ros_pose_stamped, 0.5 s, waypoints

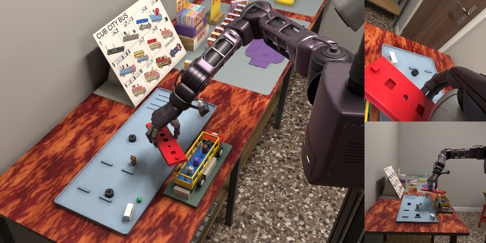R 465 -193 151, -1 -1 -100, 88 48 -1, 49, tips 12 8 104, 20 69 105, 6 69 105, -8 34 48, -18 34 43. Base. Camera 332 675 987, 7 -75 -66, -100 -10 0
pose: {position: {x: 0.4651, y: -0.1930, z: 0.1510}, orientation: {x: 0.511, y: 0.860, z: -0.006, w: 0.001}}
gripper: {position: 0.0485}
thumb: {thumb_x: 0.0124, thumb_y: 0.0076, thumb_z: 0.1044}
index: {index_x: 0.0197, index_y: 0.0686, index_z: 0.1053}
middle: {middle_x: 0.0055, middle_y: 0.0688, middle_z: 0.1052}
ring: {ring_x: -0.0081, ring_y: 0.0344, ring_z: 0.0480}
little: {little_x: -0.0179, little_y: 0.0340, little_z: 0.0434}
base: {forward: 0.0000, left: 0.0000, turn_left: 0.000}

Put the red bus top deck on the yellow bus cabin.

pose: {position: {x: 0.4448, y: -0.1953, z: 0.1526}, orientation: {x: 0.285, y: 0.958, z: -0.009, w: 0.000}}
gripper: {position: 0.0335}
thumb: {thumb_x: 0.0136, thumb_y: 0.0309, thumb_z: 0.1007}
index: {index_x: 0.0187, index_y: 0.0566, index_z: 0.1037}
middle: {middle_x: 0.0052, middle_y: 0.0567, middle_z: 0.1025}
ring: {ring_x: -0.0081, ring_y: 0.0345, ring_z: 0.0478}
little: {little_x: -0.0180, little_y: 0.0350, little_z: 0.0424}
base: {forward: -0.0001, left: 0.0001, turn_left: 0.000}
